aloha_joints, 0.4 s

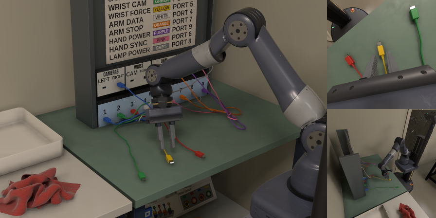R joints -20 50 71 16 79 -146, 475 213 48, -39 14 -91, 34 94 0, 26. Torso joints 437. Base. Camera -599 1120 795, 71 -58 -40, -63 -78 2
[-0.347, 0.869, 1.237, 0.273, 1.377, -2.547, 0.23, 0.437, 0.000, 0.000, 0.000]

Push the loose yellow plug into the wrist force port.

[-0.369, 0.870, 1.322, 0.275, 1.256, -2.525, 0.23, 0.437, 0.000, 0.000, 0.000]
